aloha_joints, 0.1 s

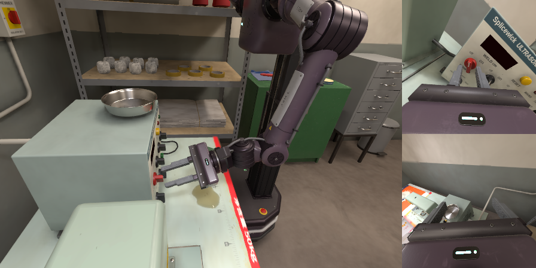R joints 131 32 -87 120 -58 -16 -22, 488 72 632, 75 53 -40, 54 -84 -11, 110. L joints 39 77 -117 82 64 -14 -54, 454 540 137, 96 13 -24, 24 -81 54, 31. Torso joints 815. Camera 427 937 503, -12 -85 -51, -99 11 5
[0.681, 1.351, -2.042, 1.423, 1.113, -0.239, -0.950, 0.28, 2.281, 0.560, -1.514, 2.089, -1.019, -0.272, -0.384, 1.00, 0.815]

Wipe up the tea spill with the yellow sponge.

[0.667, 1.433, -2.061, 1.557, 1.127, -0.226, -1.057, 0.34, 2.282, 0.561, -1.514, 2.091, -1.019, -0.272, -0.384, 1.00, 0.815]
